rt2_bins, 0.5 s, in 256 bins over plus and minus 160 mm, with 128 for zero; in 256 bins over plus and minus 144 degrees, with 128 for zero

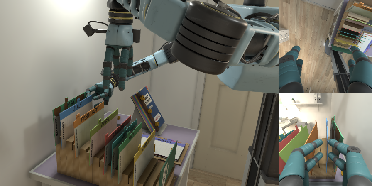R 582 -146 239, 25 95 -21, 97 -25 0, 12, tips 19 -14 131, 19 14 131, -19 14 131, -19 -14 131. L 415 218 461, 0 0 -100, 0 -100 0, 112, tips 19 66 131, 19 -66 131, -19 -66 131, -19 66 131. Base. Camera 301 895 663, 8 -94 -33, -99 -11 6

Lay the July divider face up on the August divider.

0 128 128 127 128 128 128 248 128 131 128 128 125 128 128 124 128 128 132 128 128 128 128 128 128 128 0 128 128 128 128 128 128 128 128 128 128 128 128 128 128 128
